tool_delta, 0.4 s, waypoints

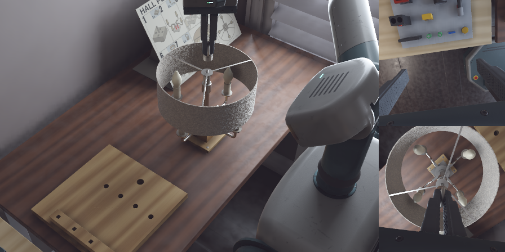R 52 785 1056, 0 100 0, -100 0 -6, 7. L -322 769 316, 0 100 0, 61 0 79, 128. Base. Camera 1127, 0 71 70, 100 0 0

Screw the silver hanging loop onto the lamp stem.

R501500521500500500494 L499500500 B500500500
